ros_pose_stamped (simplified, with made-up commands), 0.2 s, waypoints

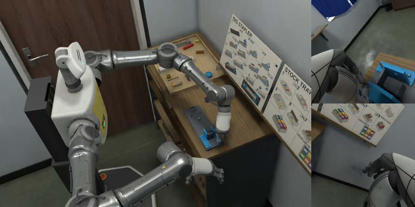R 532 -422 253, 0 0 -100, 100 -1 0, 104, tips 9 -10 133, 25 112 135, 7 113 135, -11 113 131. L 670 -91 45, -1 0 -100, 25 97 0, 2, tips 18 -39 123, 19 -66 124, 7 -48 73, -11 -44 65. Base. Camera 442 -1109 1428, -3 69 -72, 99 -9 -13
right_pose: {position: {x: 0.5319, y: -0.4218, z: 0.2534}, orientation: {x: -0.709, y: -0.705, z: 0.000, w: 0.001}}
right_gripper: {position: 0.1037}
right_thumb: {thumb_x: 0.0088, thumb_y: -0.0100, thumb_z: 0.1331}
right_index: {index_x: 0.0249, index_y: 0.1123, index_z: 0.1349}
right_middle: {middle_x: 0.0065, middle_y: 0.1127, middle_z: 0.1353}
right_ring: {ring_x: -0.0114, ring_y: 0.1131, ring_z: 0.1313}
left_pose: {position: {x: 0.6705, y: -0.0909, z: 0.0449}, orientation: {x: -0.126, y: -0.992, z: 0.000, w: 0.003}}
left_gripper: {position: 0.0018}
left_thumb: {thumb_x: 0.0176, thumb_y: -0.0386, thumb_z: 0.1227}
left_index: {index_x: 0.0188, index_y: -0.0656, index_z: 0.1244}
left_middle: {middle_x: 0.0067, middle_y: -0.0477, middle_z: 0.0729}
left_ring: {ring_x: -0.0105, ring_y: -0.0443, ring_z: 0.0651}
base: {forward: 0.0000, left: 0.0000, turn_left: 0.000}

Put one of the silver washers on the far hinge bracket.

right_pose: {position: {x: 0.5320, y: -0.4216, z: 0.2534}, orientation: {x: -0.709, y: -0.705, z: 0.000, w: 0.001}}
left_pose: {position: {x: 0.6713, y: -0.0923, z: 0.0433}, orientation: {x: -0.126, y: -0.992, z: 0.003, w: 0.003}}
left_gripper: {position: 0.0000}
left_thumb: {thumb_x: 0.0166, thumb_y: -0.0426, thumb_z: 0.1219}
left_index: {index_x: 0.0194, index_y: -0.0610, index_z: 0.1222}
left_middle: {middle_x: 0.0067, middle_y: -0.0477, middle_z: 0.0726}
left_ring: {ring_x: -0.0106, ring_y: -0.0447, ring_z: 0.0646}
base: {forward: 0.0000, left: 0.0001, turn_left: 0.000}
